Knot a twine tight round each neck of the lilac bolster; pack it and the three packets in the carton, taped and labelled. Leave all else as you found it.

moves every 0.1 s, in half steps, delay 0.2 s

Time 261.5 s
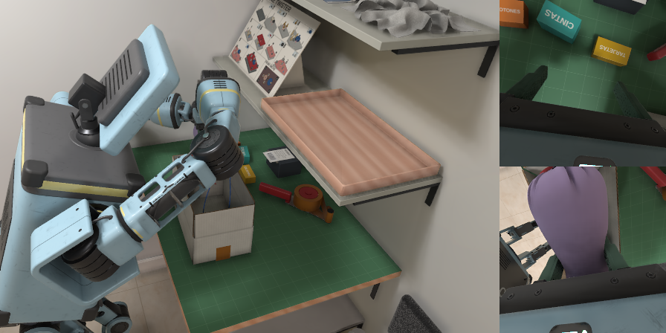C535 R485678527498600505594500535056e495630448 L493736609543588519541500409110e392692601

R491564486496500500500
R487588483495500498500
R487602483495500498500e516532503
R489606487496500500500e514536508
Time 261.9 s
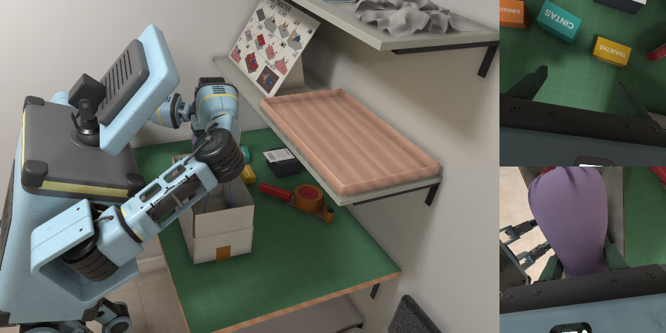C535 R484686525498600504594500535056e497633447 L492736609543588519541500409110e392692601

R493608494e513540512
R497610499499500498500e510548515
R499612498e510554515
R500608500500500500500
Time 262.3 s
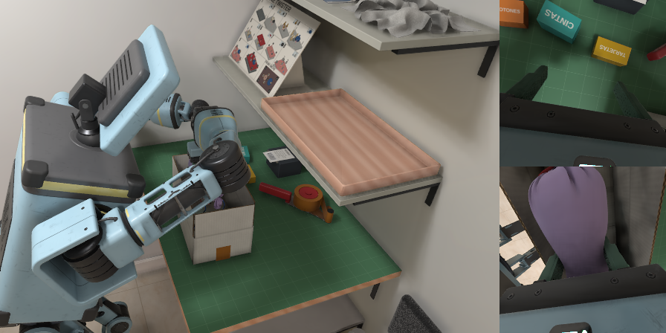C535 R481709522499600500594501535056e500641448 L493736609543588519541500409110e392692601

R500606500
R500608500
R501582502
R500556500
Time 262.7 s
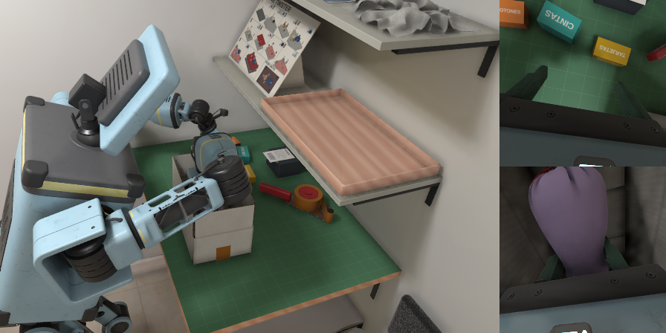C535 R481733522500600500594501535056e502654452 L493736609543588519541500409110e392692601

R500542500 L500498500
R500540500
R500530500
R500518500500500500531
